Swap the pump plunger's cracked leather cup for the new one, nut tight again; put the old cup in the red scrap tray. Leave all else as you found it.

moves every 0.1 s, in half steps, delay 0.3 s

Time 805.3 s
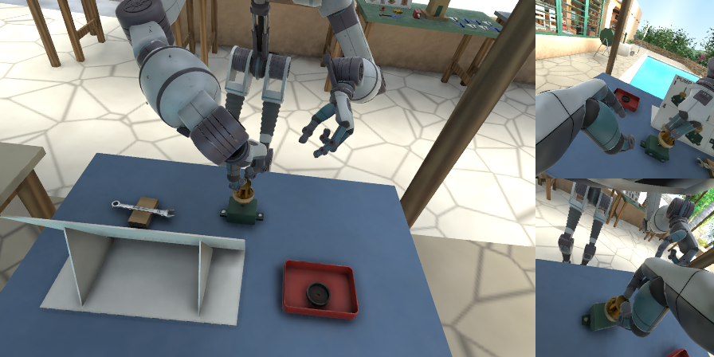C544 R501641394501600500555500583000t524543633i527573636m508554593e431575462 L543627419434564460448500586026t522474653i522410655m509446592e621643552

Ri500499500
R502500501500502500500t500499500
R500500500500522500500t500503499i500498499m500500499
R498500499500552500500t501506498i501495497m500500496
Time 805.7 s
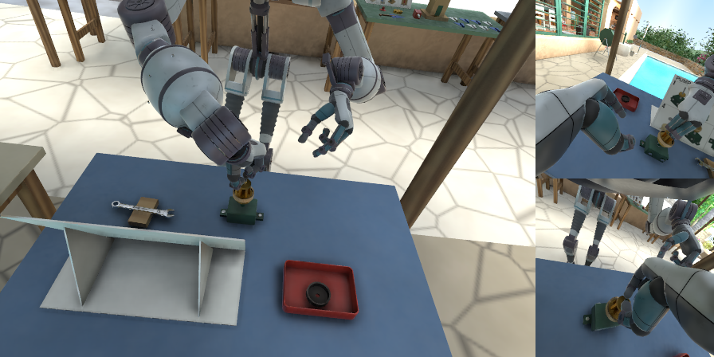C544 R501641394500600500555500584000t524544633i527573635m508554593e432574461 L543627419434564460448500586026t522474653i522410655m509446592e621643552

R496502498498580499500t501508497i501494497e397520527
R496502500498598499500m500500496
R497500501499602497500m500500496e372516543
R497500501500598496500m500500496e384504541
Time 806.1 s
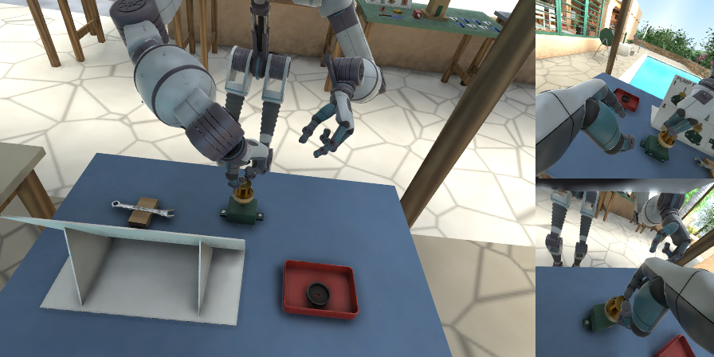C544 R501641394499600500579501561000t524545633i527573635m508554590e420577464 L543627419434564460448500586026t522474653i522410655m509446592e621643552

R499500502498590495500m500500496e402482536
R499498502498580495500
R501498503498570495500m500500496
R501500503499566497500
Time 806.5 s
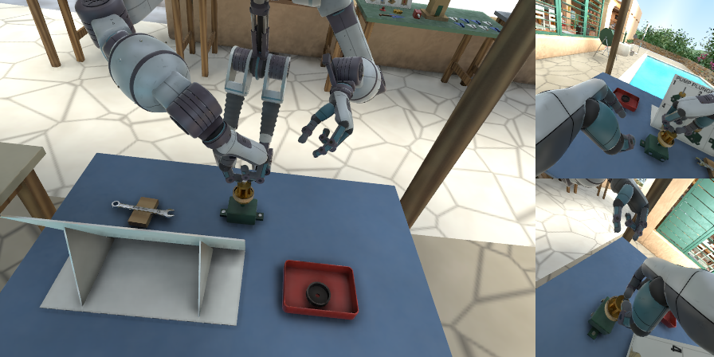C544 R500641394498600500599502489000t524545633i527573635m508554584e398576472 L543627419434564460448500586026t522474653i522410655m509446592e621643552

R502500501499566497500i501493497m500500496e468496514
R502498501499566497500
R501500503498566499500i501494497m500501498e487510510
R503500503498568499500
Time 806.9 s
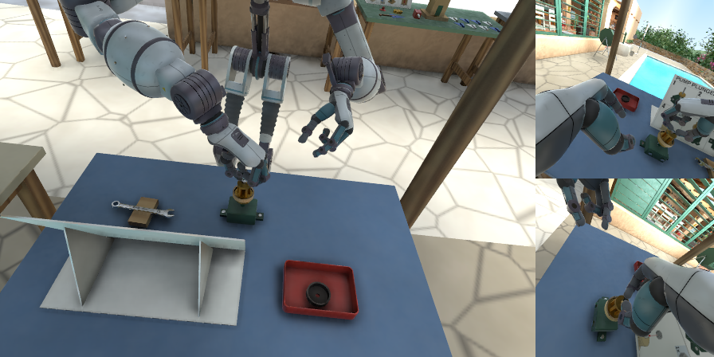C544 R500641394500600501583501444000t524545633i527572635m508555580e389572475 L543627419434564460448500586026t522474653i522410655m509446592e621643552

R504500502498572499500t501506497i501495497
R504500502498576499500
R504500502499586502500e539524484
R504500500499596502500
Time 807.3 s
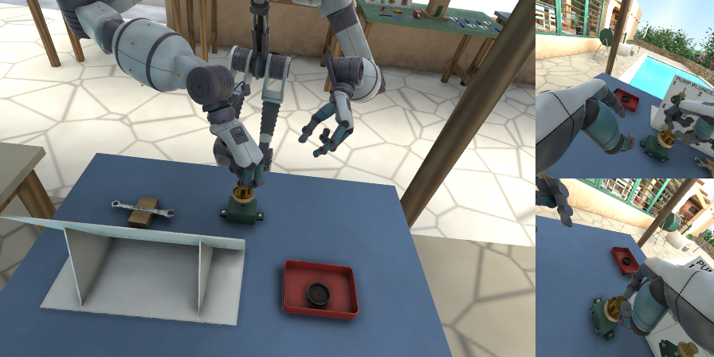C544 R500641394500600501552501414000t524545634i527572636m508555579e388575477 L543627419434564460448500586026t522474653i522410655m509446592e621643552

R504500500499604502500e579526469
R504500500499608502500i501496498
R504500500498592504500t500503499i500498499e591522472
R504500500498566504500t501500500i500501500
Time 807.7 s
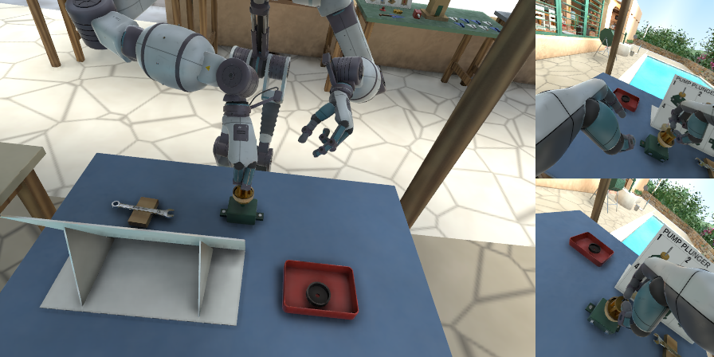C544 R500641395501600501488501401000t523544634i527572635m508555579e398581473 L543627419434564460448500586026t522474653i522410655m509446592e621643552

R503500499500532504500t501499500
R502500501500504504500i500502500
R499496502499468502500t500498500m500500501
R497496501500432500500t500495500i499505500m500499506e434474517
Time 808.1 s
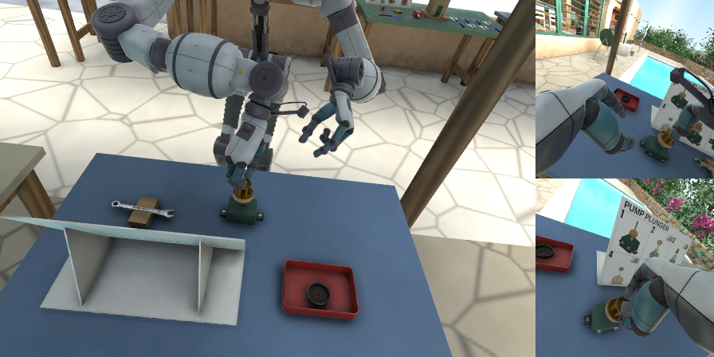C544 R501641394501600500443501418000t524544634i527573635m508555579e411585469 L543627419434564460448500586026t522474653i522410655m509446592e621643552

R496498498500406500500m500500507
R496498498500392500500m500500507e407466529
R497502501501396498500m500500507
R498498499500408496500m500500506e437458520
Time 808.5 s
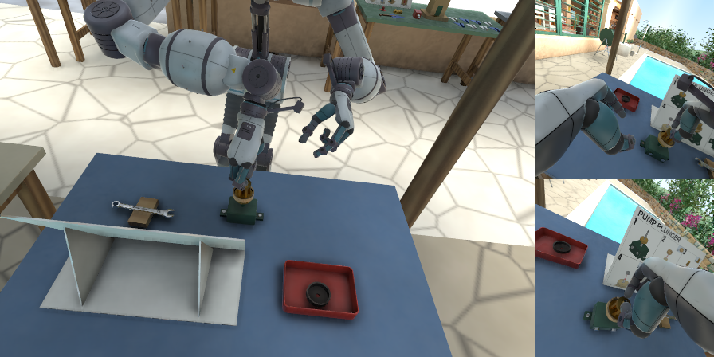C544 R501640394499600500480500402005t524540634i526577635m508555584e401581472 L543627419434564460448500586026t522474653i522410655m509446592e621643552

R501498498502416496500m500500505
R499496497502424496500e473460506
R500502500502430496500
R498500499502434496500
